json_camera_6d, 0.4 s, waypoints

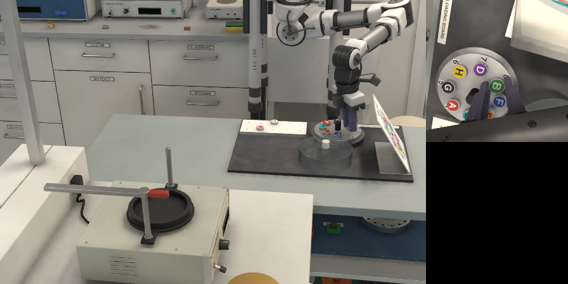R 416 -51 1858, 16 85 50, 34 43 -84, 24. Camera 909, -4 -88 -47
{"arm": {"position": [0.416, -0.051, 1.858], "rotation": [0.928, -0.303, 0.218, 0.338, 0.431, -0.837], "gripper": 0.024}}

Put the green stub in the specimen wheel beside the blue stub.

{"arm": {"position": [0.413, -0.041, 1.862], "rotation": [0.928, -0.303, 0.218, 0.338, 0.431, -0.837], "gripper": 0.000}}
